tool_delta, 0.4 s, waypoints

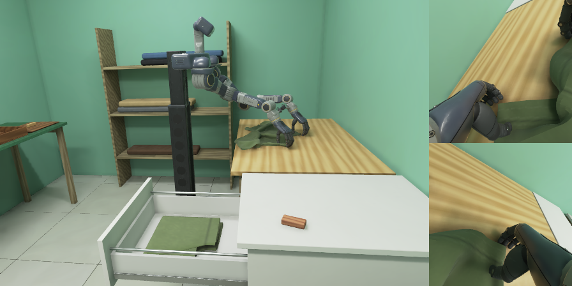R 390 529 1614, -7 100 5, 80 9 -60, 51, tips 15 13 125, 21 79 125, 4 80 125, -12 81 122, -27 83 109. L 534 529 1824, -6 100 5, -74 -8 66, 52, tips 15 -13 124, 21 -80 125, 4 -80 125, -12 -81 122, -27 -83 109. Base. Camera 747, -1 30 95, 100 4 0

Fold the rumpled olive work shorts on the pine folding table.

R500499502501500500490t500505500i500495501m500496501r500495500l500496500 L500500501500500500490t500495500i500505500m500505500r500505500l500506500 B500500500
